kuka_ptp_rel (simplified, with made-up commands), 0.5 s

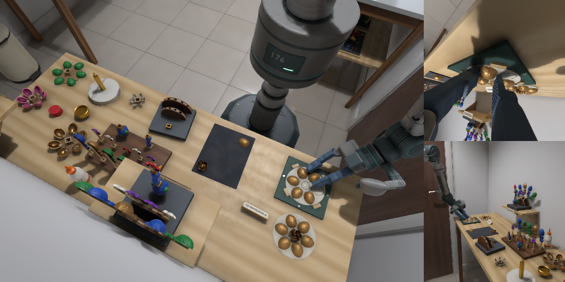R joints -47 61 101 103 -52 -18, 533 267 29, 58 -50 -65, 70 71 8, 31. Torso joints 244. Base. Camera 872 79 699, -40 -20 -89, -49 87 3

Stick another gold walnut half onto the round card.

PTP_REL {A1 0.71, A2 -2.94, A3 2.17, A4 -0.42, A5 0.21, A6 -1.17}
GRIP(36.8)
